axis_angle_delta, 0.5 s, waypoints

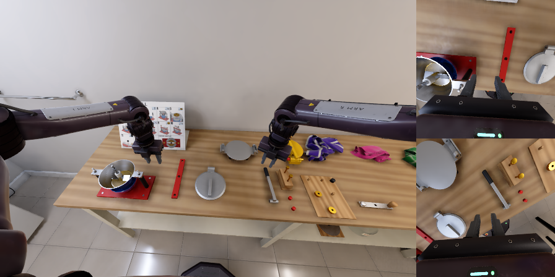R 540 -224 201, 0 0 -100, -50 -87 0, 24. L 530 286 179, 0 0 -100, 1 -100 0, 42. Base. Head 4 45. Camera 139 7 734, 71 5 -71, 7 -100 0

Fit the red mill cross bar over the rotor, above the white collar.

right position: 0.0 -0.1 0.0
left position: 2.5 -8.6 -14.1; rotation: -0.48 -0.86 -0.14 0.3
base: 0.0 0.0 0.0
